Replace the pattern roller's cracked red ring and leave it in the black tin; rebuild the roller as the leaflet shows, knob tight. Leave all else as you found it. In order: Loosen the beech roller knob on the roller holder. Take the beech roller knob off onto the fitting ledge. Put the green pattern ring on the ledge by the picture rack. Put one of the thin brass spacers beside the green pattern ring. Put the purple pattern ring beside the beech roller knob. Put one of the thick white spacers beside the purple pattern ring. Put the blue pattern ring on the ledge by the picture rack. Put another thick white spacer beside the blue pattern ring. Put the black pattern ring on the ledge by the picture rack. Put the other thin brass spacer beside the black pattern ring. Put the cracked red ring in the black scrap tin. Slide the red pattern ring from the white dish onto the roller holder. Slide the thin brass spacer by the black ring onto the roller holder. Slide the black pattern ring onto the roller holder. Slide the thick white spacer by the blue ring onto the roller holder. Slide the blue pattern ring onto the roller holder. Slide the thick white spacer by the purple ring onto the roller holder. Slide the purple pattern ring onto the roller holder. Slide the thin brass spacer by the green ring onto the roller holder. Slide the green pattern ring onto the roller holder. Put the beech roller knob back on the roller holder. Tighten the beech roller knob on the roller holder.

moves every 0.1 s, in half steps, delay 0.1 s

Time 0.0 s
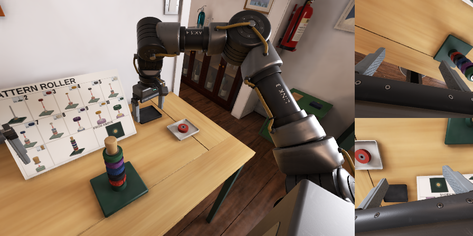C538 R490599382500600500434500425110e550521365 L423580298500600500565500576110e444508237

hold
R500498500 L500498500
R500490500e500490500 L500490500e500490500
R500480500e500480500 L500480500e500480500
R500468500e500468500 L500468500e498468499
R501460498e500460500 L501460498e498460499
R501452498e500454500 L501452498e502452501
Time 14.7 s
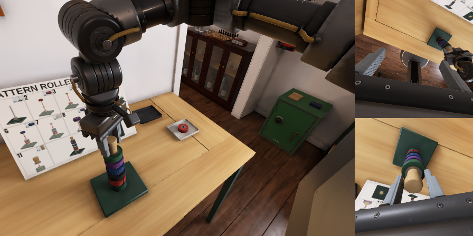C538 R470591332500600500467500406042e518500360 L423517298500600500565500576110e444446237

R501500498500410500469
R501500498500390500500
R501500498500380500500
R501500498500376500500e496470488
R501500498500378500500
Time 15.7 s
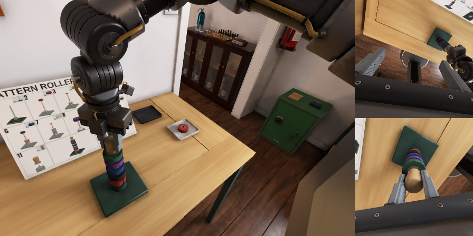C538 R470591332500600500599500487030e517488355 L423518298500600500565500576110e444446237

R501500498500378500500e497486490
R501500498500378500500e497494495
R501500498500378500500e499498497
R501500498500378500500e499498497
R501500498500378500500e500500500
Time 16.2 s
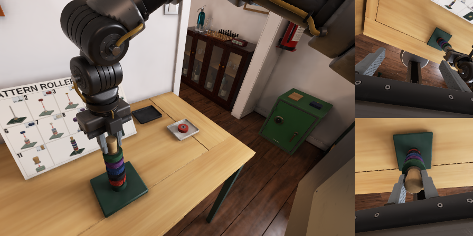C538 R470591332500600500561500579030e516485353 L423517298500600500565500576110e444446237

R501500498500378500500e500500500
R501500498500378500500e500500500
R501500498500378500500e501504503
R501500498500376500500
R501500498500378500500e501502503
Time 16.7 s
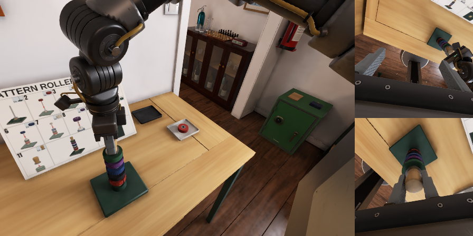C538 R470591332500600500463500593030e516485353 L423517298500600500565500576110e445446237

R501500498500378500500
R501500498498378499500e503502505
R501500498498378499500
R501500498498378499500
R501500498500384500500
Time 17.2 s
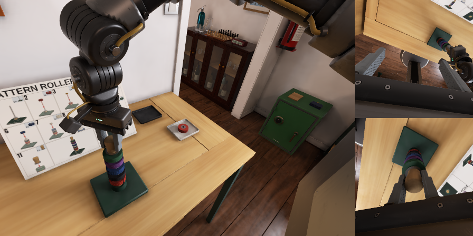C538 R470591332500600500400500504030e515483352 L423517298500600500565500576110e444446237

R501500498500392500500
R501500498500418500500
R501500498500456500500
hold
hold
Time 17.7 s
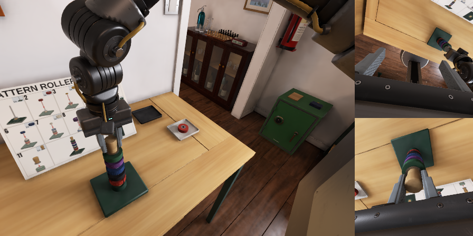C538 R470591332500600500419500441030e514480349 L423517298500600500565500576110e444446237

hold
R501500498500506500512
R501500498500514500500
R501500498500544500500
R500500500500576500500
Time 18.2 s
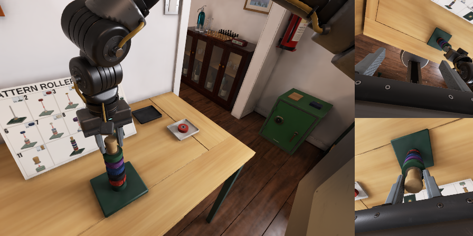C538 R470591331500600500416500446042e514480349 L423517298500600500565500576110e444446237

R499500502500600500500
R499500502500614500500
R500500500500620500500
R500498500500622500500
R500500500502622501500
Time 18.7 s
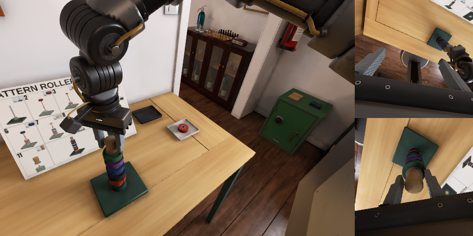C538 R470591332500600500409500542042e516488355 L423517298500600500565500576110e444446237

R500500500502622501500
R500500500500622500500
R502500501500624500500
R502500501500622500500e503522510
R500500500500622500500
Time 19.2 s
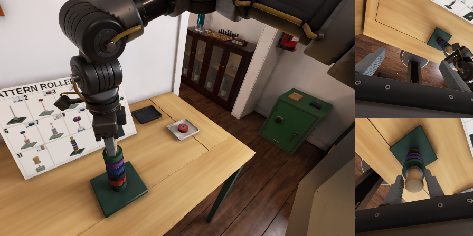C538 R470591332500600500481500598042e518493358 L423517298500600500565500576110e444446237

R500500500500620500500
R501500498500622500500e501520504
R500500500500622500500e497504497
R500500500500622500500
R500500500500622500500e500498500
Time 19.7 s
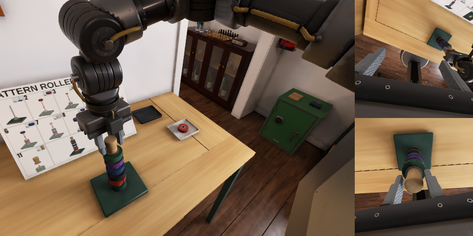C538 R470591332500600500575500566042e518498359 L423517298500600500565500576110e444446237

R501500498500622500500
R501498498500622500500e497490495
R501500498500622500500
R500500500500622500500e499494497
R502500501498622499500e500500500
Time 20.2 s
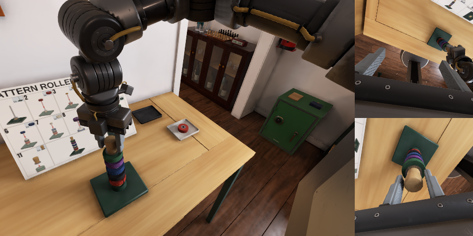C538 R470591331500600500591500459042e518498360 L423517298500600500565500576110e445446237

R500500500500622500500e500500500
R500500500500622500500e500500500
R500500500500622500500e500500500
R500498500500622500500e499494497
R502500501498612499500
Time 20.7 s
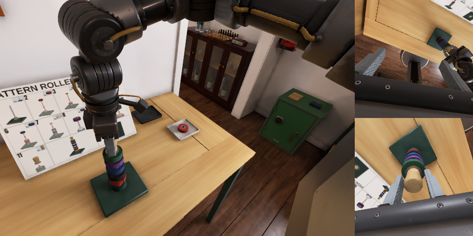C538 R470591332500600500521500402042e518498359 L423517298500600500565500576110e444446237

R500500500500596500460
R500500500500556500460
R500500500500512500460
R500500500500462500463e497488495
R501500498500424500500
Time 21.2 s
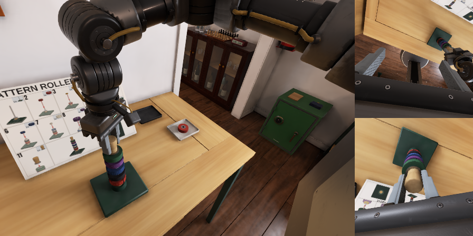C538 R470591332500600500471500404031e518500360 L423517298500600500565500576110e444446237

R501500498500396500500
R501500498500384500500e497472490
R501500498500378500500
R501500498500378500500
R501500498500378500500e494472485
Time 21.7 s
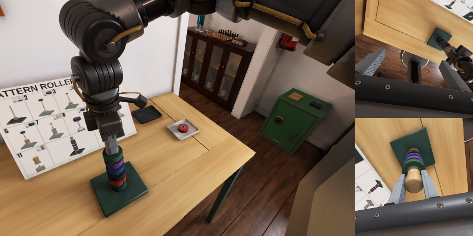C538 R470591332500600500558500419030e518494358 L423517298500600500565500576110e444446237

R501500498500378500500
R501500498500376500500
R501500498500378500500e494472481
R501500498500378500500
R501500498500380500500e496486488
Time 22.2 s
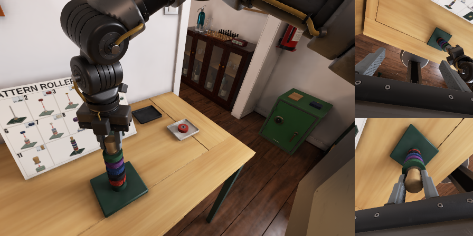C538 R470591332500600500600500509030e517487355 L423518298500600500565500576110e444446237

R501500498500378500500
R501500498500378500500e498500499
R501500498500376500500e498502499
R501500498500376500500e501506504
R501500498500378500500
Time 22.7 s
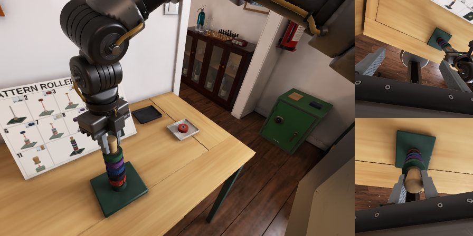C538 R470591332500600500533500594030e516485353 L423518298500600500565500576110e444446237

R501498498500378500500e500502500
R501500498500380500500
R501498498500378500500e501502503
R501498498500378500500e503504505
R501498498500378500500
